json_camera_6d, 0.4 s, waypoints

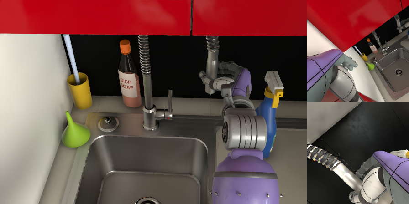R 134 -71 871, -58 -35 74, 79 -47 40, 24, tips 16 25 124, 21 64 125, 4 65 125, -12 65 122. L -292 7 439, 5 72 69, -9 69 -71, 96, tips 15 12 123, 21 -106 124, 4 -106 125, -13 -107 122. Camera 884, -5 -72 -69
{"right": {"position": [0.134, -0.071, 0.871], "rotation": [-0.210, -0.811, -0.546, 0.788, -0.471, 0.396], "gripper": 0.024, "thumb": [0.016, 0.025, 0.124], "index": [0.021, 0.064, 0.125], "middle": [0.004, 0.065, 0.125], "ring": [-0.012, 0.065, 0.122]}, "left": {"position": [-0.292, 0.007, 0.439], "rotation": [0.994, 0.027, -0.104, -0.094, 0.695, -0.713], "gripper": 0.096, "thumb": [0.015, 0.012, 0.123], "index": [0.021, -0.106, 0.124], "middle": [0.004, -0.106, 0.125], "ring": [-0.013, -0.107, 0.122]}}

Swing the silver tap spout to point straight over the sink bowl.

{"right": {"position": [0.131, -0.069, 0.869], "rotation": [-0.209, -0.812, -0.545, 0.794, -0.466, 0.391], "gripper": 0.009, "thumb": [0.015, 0.033, 0.124], "index": [0.021, 0.056, 0.125], "middle": [0.004, 0.057, 0.125], "ring": [-0.012, 0.057, 0.122]}, "left": {"position": [-0.292, 0.007, 0.439], "rotation": [0.994, 0.027, -0.104, -0.094, 0.695, -0.713], "gripper": 0.096, "thumb": [0.015, 0.012, 0.123], "index": [0.021, -0.106, 0.124], "middle": [0.004, -0.106, 0.125], "ring": [-0.013, -0.107, 0.122]}}
